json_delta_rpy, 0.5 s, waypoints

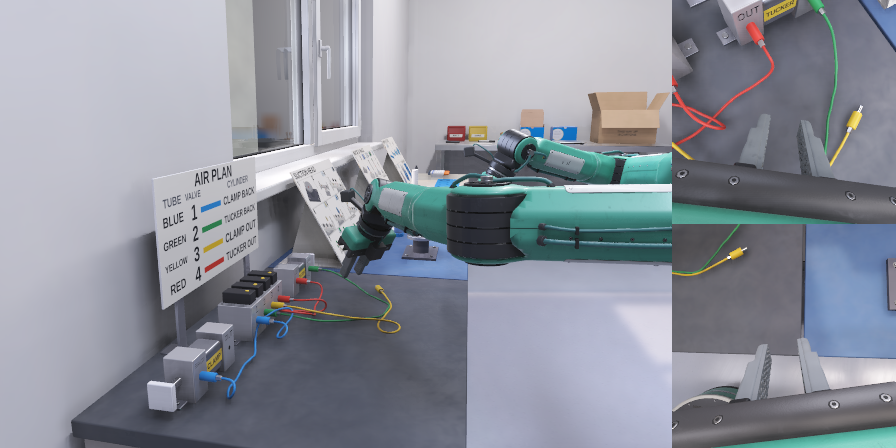R 536 -370 161, 49 13 -86, 25 -97 0, 28. L 766 -129 85, 44 -33 -83, -60 -80 -1, 29. Camera 451 945 430, 30 -93 -21, -95 -31 -1

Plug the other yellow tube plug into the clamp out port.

{"right": {"position": {"x": 0.7, "y": -0.3, "z": -0.4}}, "left": {"position": {"x": -49.1, "y": -79.9, "z": -28.8}, "rotation": {"roll": -0.5, "pitch": 0.0, "yaw": -20.4}}}
